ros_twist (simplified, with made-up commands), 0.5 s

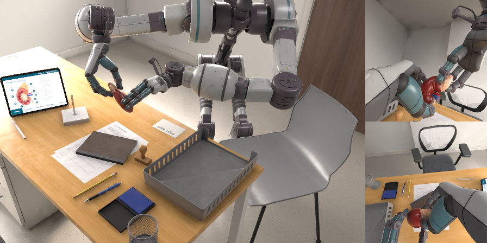R 599 -543 239, 22 57 -79, 37 -80 -47, 18, tips 21 36 153, 30 76 154, 6 73 154. L 618 -494 195, 39 -78 -49, -83 -7 -55, 67, tips 21 -16 153, 30 -106 154, 6 -100 154. Camera 1659 -387 839, -82 8 -57, 6 100 4

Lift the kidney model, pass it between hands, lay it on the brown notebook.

right_twist: {linear: {x: 0.000, y: 0.000, z: 0.000}, angular: {x: 0.00, y: 0.00, z: 0.00}}
right_gripper: {position: 0.022}
right_thumb: {thumb_x: -0.005, thumb_y: -0.051, thumb_z: 0.014}
right_index: {index_x: 0.001, index_y: 0.034, index_z: 0.012}
right_middle: {middle_x: -0.001, middle_y: 0.022, middle_z: 0.008}
left_twist: {linear: {x: 0.000, y: 0.000, z: 0.000}, angular: {x: 0.00, y: 0.00, z: 0.00}}
left_gripper: {position: 0.052}
left_thumb: {thumb_x: 0.000, thumb_y: 0.000, thumb_z: 0.000}
left_index: {index_x: 0.000, index_y: 0.002, index_z: 0.000}
left_middle: {middle_x: 0.000, middle_y: 0.002, middle_z: -0.001}
